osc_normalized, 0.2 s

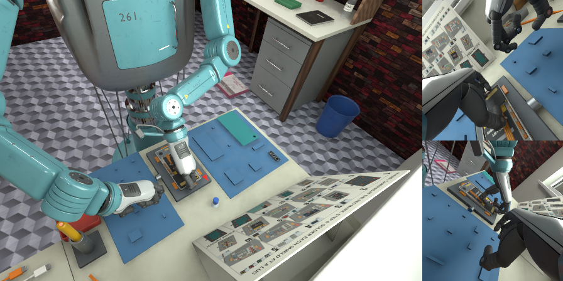R 489 -215 56, 0 0 -100, 9 100 0, 25, tips 16 19 106, 17 74 107, 7 44 74. L 460 -76 20, 4 0 -100, -100 2 -4, 26, tips 16 -19 107, 16 -75 108, 6 -44 75. Base. Camera 761 -257 641, -47 42 -77, 58 81 9

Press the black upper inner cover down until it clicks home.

[0.000, 0.000, 0.000, 0.000, 0.000, 0.000, 0.48, 0.000, 0.000, 0.000, 0.000, 0.000, 0.000, 0.000, 0.000, 0.000, 0.000, 0.000, 0.000, 0.000, 0.000, 0.000, 0.33, -0.003, 0.014, 0.003, -0.003, -0.015, 0.003, 0.000, 0.000, 0.000, 0.000, 0.000, 0.000]
